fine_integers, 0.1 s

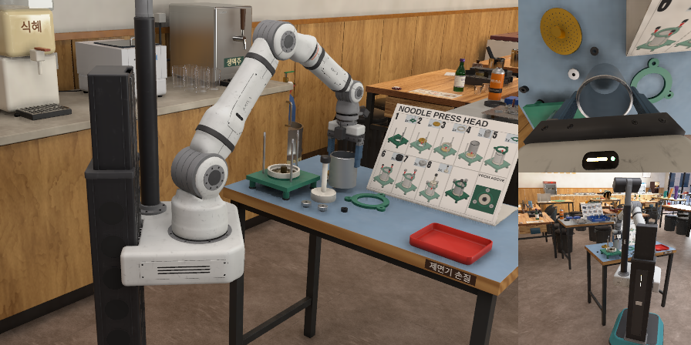R 524 352 99, 0 0 -100, 67 -74 0, 90. Base. Camera 49 -1415 656, 11 94 -32, 99 -11 3
52373,35214,9940,29317,11261,-89,8987,0,0,0

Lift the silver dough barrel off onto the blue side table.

52172,35218,8855,29313,11264,-74,7988,30,2,-1
